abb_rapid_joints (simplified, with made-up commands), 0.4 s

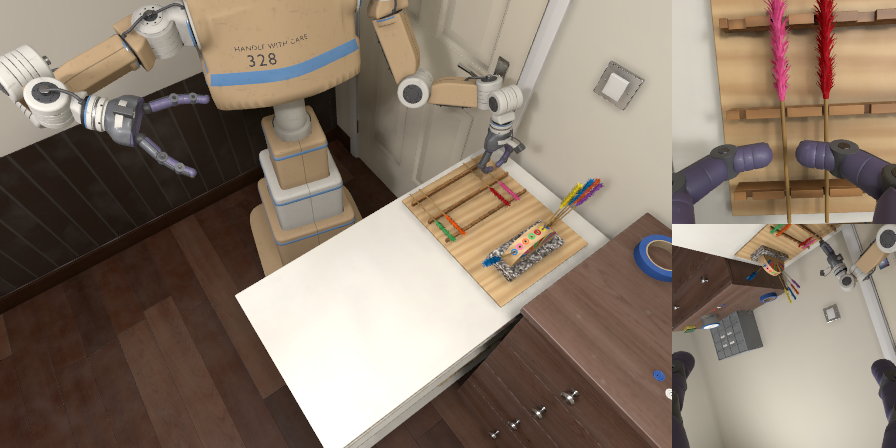R joints 74 67 -29 103 -73 39 6, 405 -250 491, 28 88 -38, -85 41 33, 126, tips 0 -74 146, 0 74 147. L joints 27 8 51 84 -52 -102 103, 398 511 55, 18 5 -98, 23 -97 -1, 14, tips 0 16 130, 0 -15 130. Torso joints 585. Base. Camera 1042 -173 1062, -52 15 -84, 33 94 -4
T_ROB_R: MoveAbsJ [74.0,66.6,-28.6,102.8,-72.7,38.6,5.7], v10, fine, tool0;
T_ROB_R: g_MoveTo 126.1;
T_ROB_R: Set_thumb [0.0,-74.4,146.1];
T_ROB_R: Set_index [0.0,73.7,146.7];
T_ROB_L: MoveAbsJ [26.9,7.9,51.4,83.7,-52.1,-101.8,102.8], v10, fine, tool0;
T_ROB_L: g_MoveTo 14.5;
T_ROB_L: Set_thumb [0.0,15.8,130.2];
T_ROB_L: Set_index [0.0,-15.2,130.4];
Set_torso [585.4];
Set_base [0.0,0.0,0.0];

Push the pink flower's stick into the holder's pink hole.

T_ROB_R: MoveAbsJ [74.1,66.6,-28.7,102.7,-72.8,38.6,5.7], v10, fine, tool0;
T_ROB_R: Set_index [0.0,73.6,146.8];
T_ROB_L: MoveAbsJ [26.3,8.8,50.5,81.8,-51.5,-100.7,103.4], v20, fine, tool0;
T_ROB_L: g_MoveTo 14.7;
T_ROB_L: Set_index [0.0,-15.3,130.3];
Set_base [-0.1,0.0,0.0];
